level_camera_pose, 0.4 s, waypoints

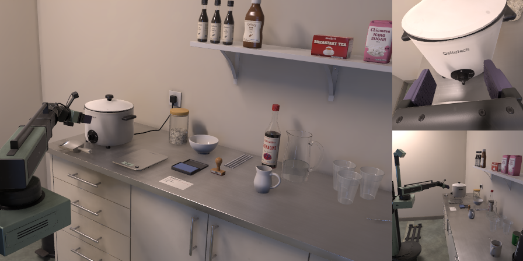R -514 574 1932, 51 34 79, 84 0 -55, 80. Base. Camera 737, 2 30 95, 100 -5 0
R372643733551534579584500445080 B500500500

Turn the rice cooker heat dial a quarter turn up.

R372660733552532579584500445080
